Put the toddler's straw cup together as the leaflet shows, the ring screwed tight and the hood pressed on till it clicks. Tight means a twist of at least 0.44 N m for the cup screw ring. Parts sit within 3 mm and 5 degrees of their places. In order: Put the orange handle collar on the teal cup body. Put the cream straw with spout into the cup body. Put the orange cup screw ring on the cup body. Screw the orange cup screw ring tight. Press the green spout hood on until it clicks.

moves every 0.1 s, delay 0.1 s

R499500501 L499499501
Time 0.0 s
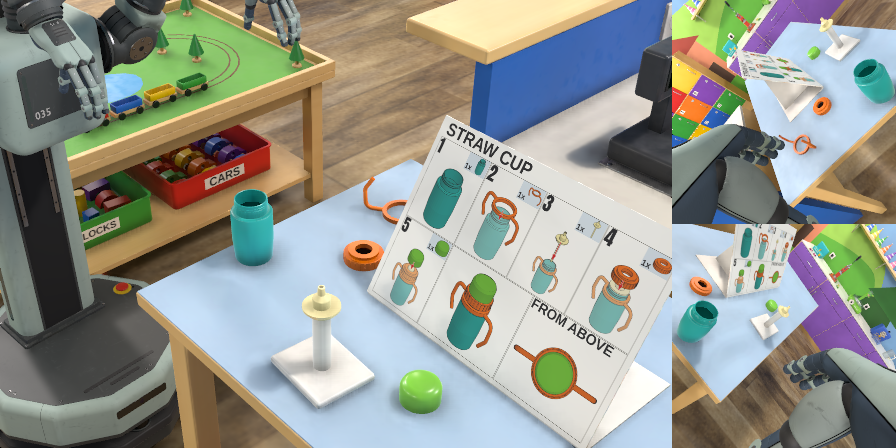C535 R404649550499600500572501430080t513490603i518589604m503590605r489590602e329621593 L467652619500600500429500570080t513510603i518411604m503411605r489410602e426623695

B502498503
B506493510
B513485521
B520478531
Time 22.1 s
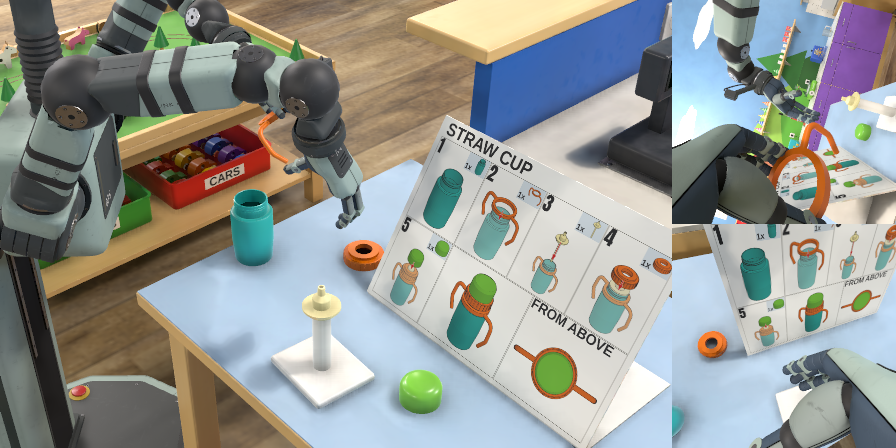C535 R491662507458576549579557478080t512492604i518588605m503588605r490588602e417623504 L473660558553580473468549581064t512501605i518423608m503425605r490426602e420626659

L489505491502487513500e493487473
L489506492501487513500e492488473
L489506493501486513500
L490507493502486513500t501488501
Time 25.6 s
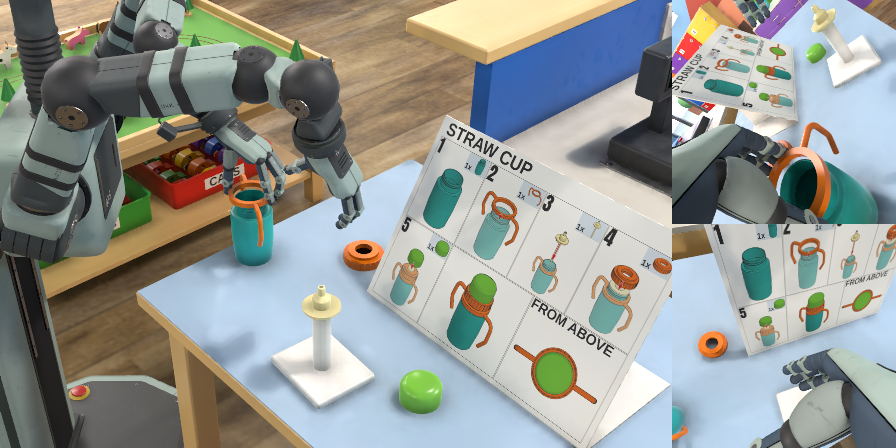C535 R491663508458576549579557478080t512492604i518588605m503588605r490588602e417623504 L463691551502600495408504539064t513501605i518423608m503425605r490426602e426624628

L499500501
L499502501
L499504501
L499505500
L499505500
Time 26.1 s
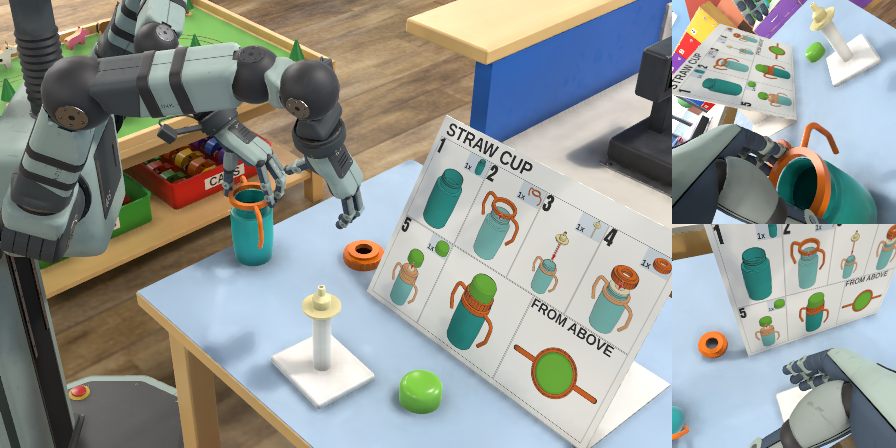C535 R491663508458576549579558478080t512492604i518588605m503588605r490588602e417623504 L463693551502600495408504539064t513501605i518423608m503425605r490426602e427625627

L499505501
L499505501
L499504501
L499503501
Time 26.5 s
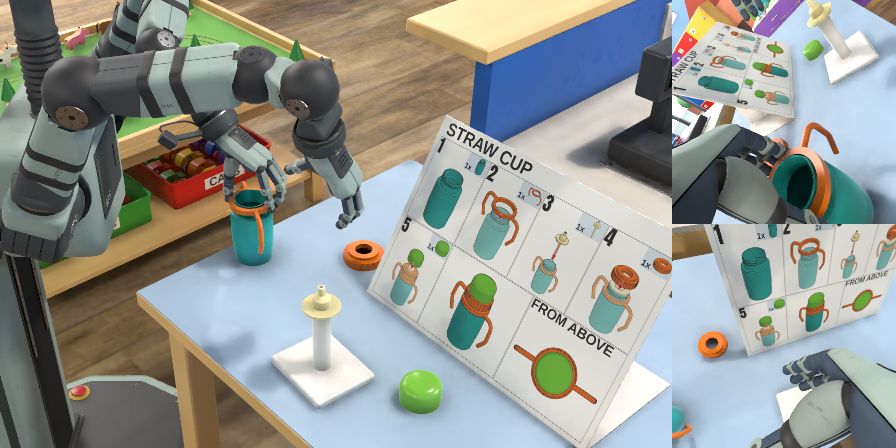C535 R491663508458576549579558478080t512492604i518588605m503588605r490588602e417623504 L463695551502600495408504539064t513501605i518423608m503425605r490426602e428625627

L499502501
L498502501
L498502501
L499502501
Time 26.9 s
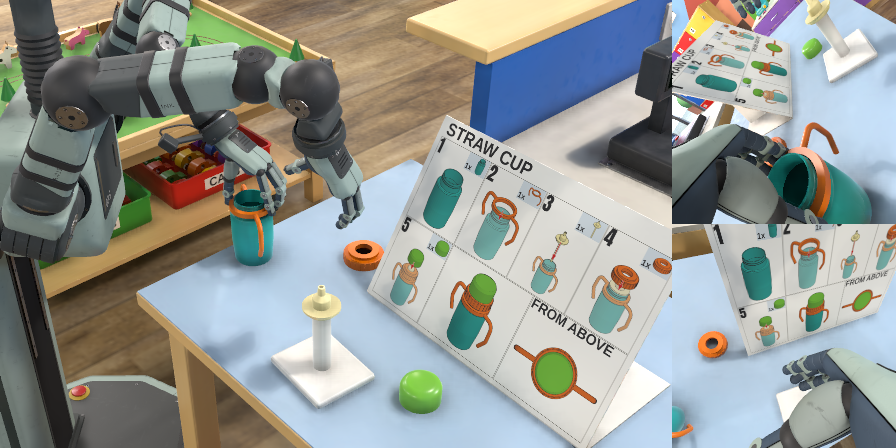C535 R491663508458576549579558478080t512492604i518588605m503588605r490588602e417623504 L463696551502600495408504539064t513501605i518423608m503425605r490426602e428625627

L499503501
L499503501
L499502501
L499502501
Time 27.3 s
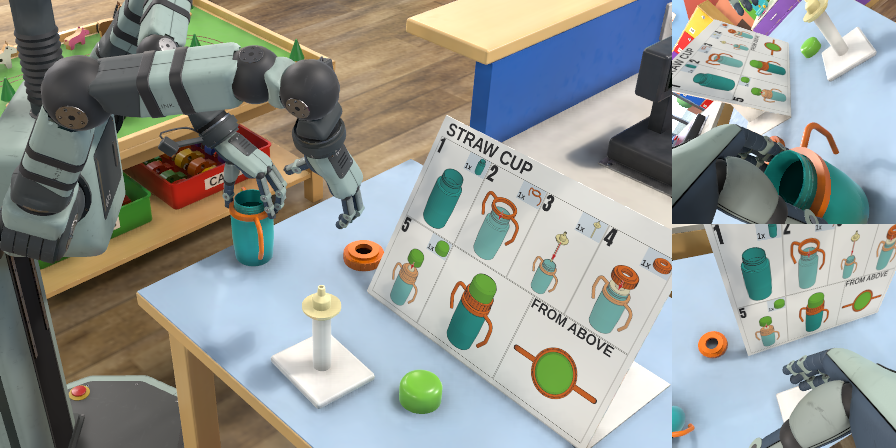C535 R491663508458576549579557478080t512492604i518588605m503588605r490588602e417623504 L463698551502600495408504539064t513501605i518423608m503425605r490426602e429626626

L499502501
L499503501
L499504501
L499499501
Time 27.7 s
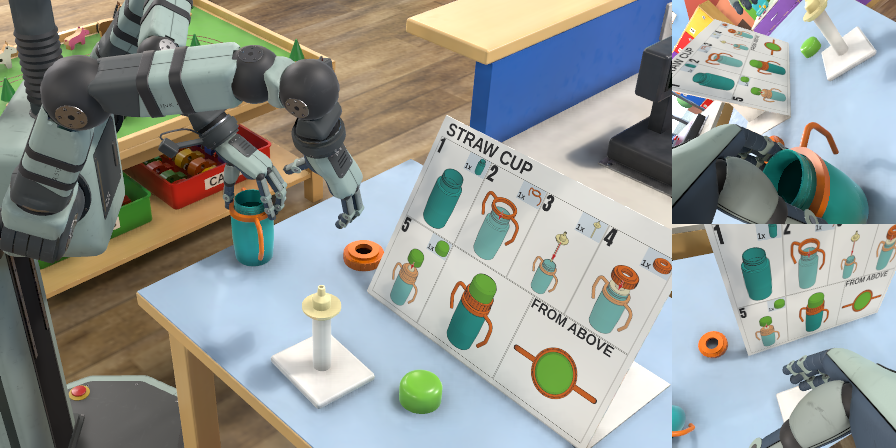C535 R491663508458576549579557478080t512492604i518588605m503588605r490588602e417623504 L463698551502600494408504539064t513501605i518423608m503425605r490426602e429626626

hold
hold
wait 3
Rt500504500i500496500m501497500r500498500 Lt499493501i500502500m500506500
Rt500508500i500493500m501493500r500494500 Lt500499500i500501500m500501500
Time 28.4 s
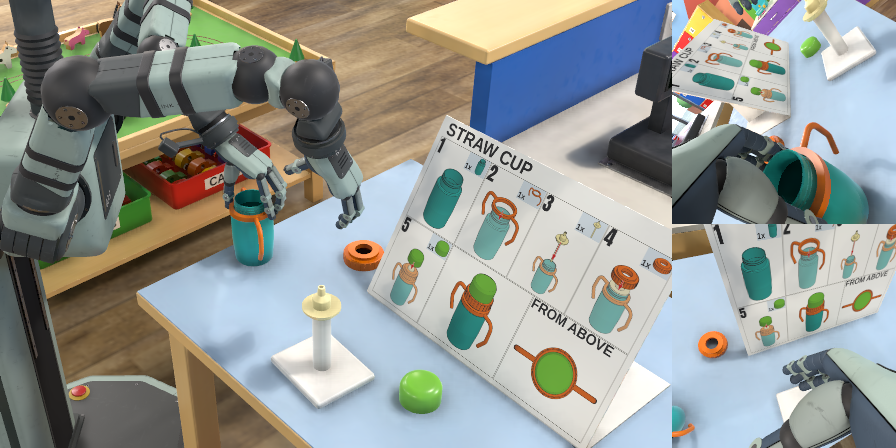C535 R491663508458576549579558478080t512492604i518587605m503588605r490588602e417623504 L463698551502600495408504539064t513501605i518423608m503425605r490426602e429626626

Rt500510500i500491500m500490500r500491500 Lt500501500i500499500m500499500r500499500
Rt500510500i500490500m500489500r500490500
Rt500511500i500490500m500489500r500490500 Li500498500m500499500r500498500
Rt500506500i500494500m500489500r500490500 Lt500500501m500499500r500498500
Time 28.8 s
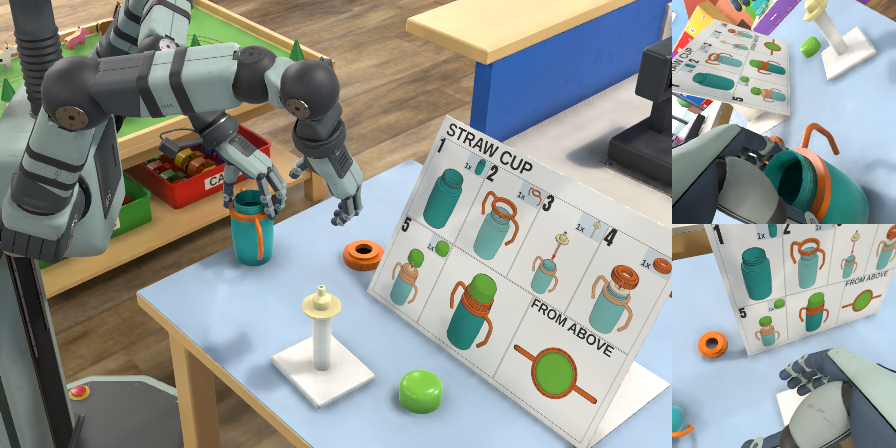C535 R491663508458576549579558478059t513504604i518575605m503576605r490577602e417623504 L463698551502600495408504539068t512504605i518422607m503424605r490425602e429626626

Rt500505500i500494500m500495500r500496500 Lt500502500i500499500m500497500r500497500
Rt500501500i500498500m500501500r500495500
Rt500506500i500496500m500499500r500496500
Rt500502500i500498500m500498500r500498500
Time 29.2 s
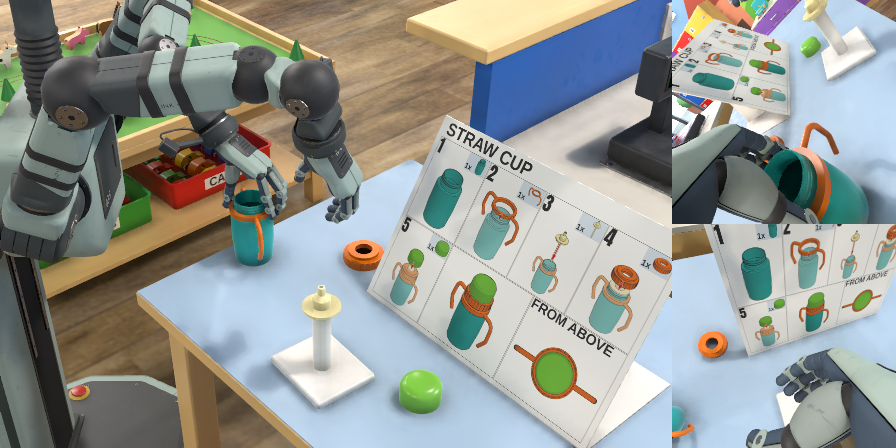C535 R491663508458576549579557478047t513509604i518569605m503570605r490569602e417623504 L463698551502600495408504539071t512505605i518422607m503421605r490422602e429626626

Rt500502500m500499500r500498500 Li500497499m500498500r500498500
Rt500506500i500496500m500498500r500499500 Lt500501500i500494499m500495500r500495500
Rt500500501i500499500m499500500 Lt500502500i500492498m500493500r500492500
Rt500499500m500499500
R499496500499501500500 L499495501
